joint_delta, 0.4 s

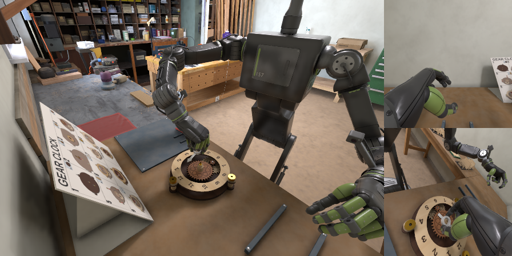R joints 85 27 -96 72 125 -68 -76, 498 -60 946, -1 0 -100, -36 93 1, 12, tips 15 29 125, 15 66 125, 7 46 63, -10 43 56, -22 42 51. L joints 8 36 7 105 63 -34 13, 566 308 1029, 60 -55 -58, -78 -24 -58, 50, tips 15 -15 124, 23 -79 126, 6 -79 125, -10 -41 66, -21 -39 59. Torso joints 461. Base. Camera 886 252 1362, -63 -55 -54, -67 74 2

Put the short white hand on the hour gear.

R484367525307506348319488t501512497i502488497m500499501r500499500l500500501 L499500500501500500500500t500500500i500500499m500500500r500500500l500500500
